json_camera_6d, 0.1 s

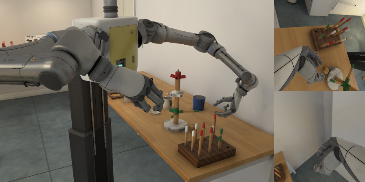R 31 30 656, 38 55 74, 81 19 -56, 30, tips 15 28 134, 25 73 136, 7 74 135, -11 43 72. L 455 100 1421, -81 27 52, -9 -93 35, 30, tips 15 -28 134, 25 -74 135, 6 -73 135, -11 -44 71. Base. Camera 731, -1 -95 -33
{"right": {"position": [0.031, 0.030, 0.656], "rotation": [0.449, -0.813, 0.371, 0.808, 0.191, -0.558], "gripper": 0.030, "thumb": [0.015, 0.028, 0.134], "index": [0.025, 0.073, 0.136], "middle": [0.007, 0.074, 0.135], "ring": [-0.011, 0.043, 0.072]}, "left": {"position": [0.455, 0.100, 1.421], "rotation": [-0.584, -0.238, -0.776, -0.089, -0.932, 0.352], "gripper": 0.030, "thumb": [0.015, -0.028, 0.134], "index": [0.025, -0.074, 0.135], "middle": [0.006, -0.073, 0.135], "ring": [-0.011, -0.044, 0.071]}, "base": [0.000, 0.000, 0.000]}

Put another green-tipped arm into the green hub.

{"right": {"position": [0.031, 0.030, 0.656], "rotation": [0.449, -0.813, 0.371, 0.808, 0.192, -0.558], "gripper": 0.030, "thumb": [0.014, 0.027, 0.134], "index": [0.025, 0.073, 0.136], "middle": [0.007, 0.074, 0.135], "ring": [-0.011, 0.043, 0.072]}, "left": {"position": [0.480, 0.096, 1.376], "rotation": [-0.704, -0.293, -0.648, -0.061, -0.883, 0.466], "gripper": 0.030, "thumb": [0.015, -0.028, 0.134], "index": [0.025, -0.073, 0.135], "middle": [0.006, -0.074, 0.135], "ring": [-0.011, -0.043, 0.071]}, "base": [0.000, 0.000, 0.000]}
